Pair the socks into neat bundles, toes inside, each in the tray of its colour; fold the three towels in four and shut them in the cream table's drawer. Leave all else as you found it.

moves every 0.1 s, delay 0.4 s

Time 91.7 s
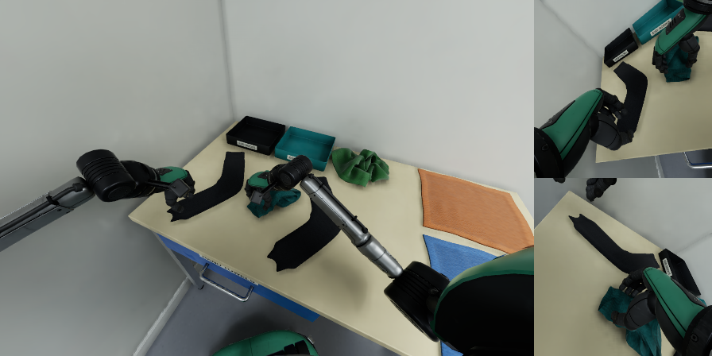C545 R497622347499600501429498571044t515518624i521577625m504576625r488578622l473579609e574599275 L449603328500600500483500402030t515476624i521430625m504431625r488430621l472428609e387564243 E485540

hold
R500502500
R500506500
R500511500
R500512500
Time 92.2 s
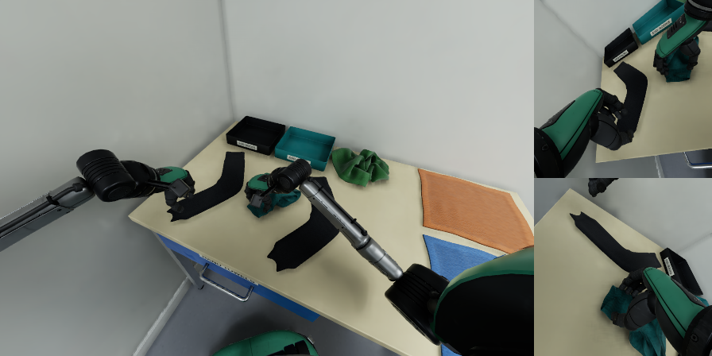C545 R497624347499600501430498571045t515517624i521577625m504576625r488578622l473579609e574599274 L449603328500600500483500402030t515476624i521430625m504431625r488430621l472428609e387564243 E485540

R500509499
hold
R500501500
hold
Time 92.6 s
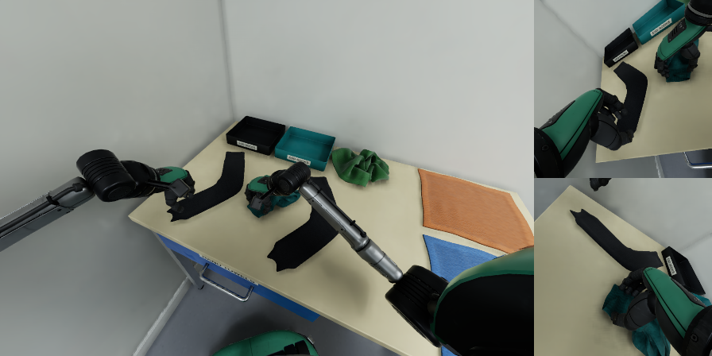C545 R497627347499600501430498571045t515517624i521577625m504576625r488578622l473579609e574599273 L449603328500600500483500402030t515476624i521430625m504431625r488430621l472428609e387564243 E485540

hold
R500501500
R500502500
Rm501501500
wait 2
